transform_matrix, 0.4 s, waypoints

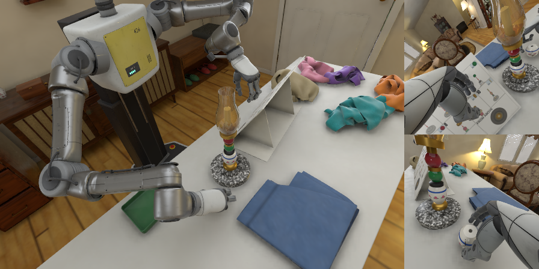R 635 -289 836, -23 34 -91, 82 57 0, 63, tips 12 12 134, 26 91 135, 7 91 135, -11 44 71. L 585 83 1004, 0 0 -100, -96 29 0, 38, tips 14 -24 134, 26 -77 135, 7 -78 135, -11 -44 71. Camera 848 -564 1492, -44 56 -70, 85 51 -12
right matrix: -0.516 0.824 -0.233 0.635 0.752 0.566 0.338 -0.289 0.410 0.000 -0.912 0.836; gripper: 0.063; thumb: 0.012 0.012 0.134; index: 0.026 0.091 0.135; middle: 0.007 0.091 0.135; ring: -0.011 0.044 0.071
left matrix: -0.295 -0.956 0.001 0.585 -0.956 0.295 0.003 0.083 -0.003 0.000 -1.000 1.004; gripper: 0.038; thumb: 0.014 -0.024 0.134; index: 0.026 -0.077 0.135; middle: 0.007 -0.078 0.135; ring: -0.011 -0.044 0.071

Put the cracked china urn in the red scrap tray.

right matrix: -0.516 0.825 -0.231 0.635 0.753 0.565 0.337 -0.289 0.408 0.000 -0.913 0.828; gripper: 0.050; thumb: 0.013 0.016 0.134; index: 0.026 0.083 0.135; middle: 0.007 0.083 0.135; ring: -0.011 0.044 0.070
left matrix: -0.299 -0.954 0.000 0.586 -0.954 0.299 0.003 0.083 -0.003 0.001 -1.000 1.004; thumb: 0.014 -0.023 0.134
